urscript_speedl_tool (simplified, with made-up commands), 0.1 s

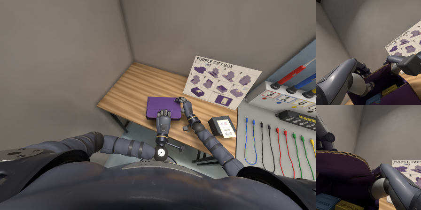R 122 616 390, -62 43 65, 10 -78 62, 2, tips 12 43 120, 19 58 124, 5 62 125, -11 65 122, -28 59 109. L 58 572 275, 13 60 79, -5 80 -60, 18, tips 15 -31 124, 21 -64 126, 4 -64 126, -13 -63 121, -27 -65 109. Base. Head 5 59. Camera 723, 0 86 52, 100 0 0

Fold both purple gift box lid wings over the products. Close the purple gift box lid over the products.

right: speedl(in_tool([0.000, 0.000, 0.000, 0.00, 0.00, 0.00]), a=5)
right: rq_move(255)
right: set_thumb([0.000, 0.000, 0.000])
right: set_index([0.000, 0.000, 0.000])
right: set_middle([0.000, 0.000, 0.000])
right: set_ring([0.000, 0.000, 0.000])
right: set_little([0.000, 0.000, 0.000])
left: speedl(in_tool([0.000, 0.000, 0.000, 0.00, 0.00, 0.00]), a=5)
left: rq_move(213)
left: set_thumb([0.000, 0.000, 0.000])
left: set_index([0.000, 0.000, 0.000])
left: set_middle([0.000, 0.000, 0.000])
left: set_ring([0.000, 0.000, 0.000])
left: set_little([0.000, 0.000, 0.000])
set_base([0.000, 0.000, 0.00])
set_head([0.00, 0.00])
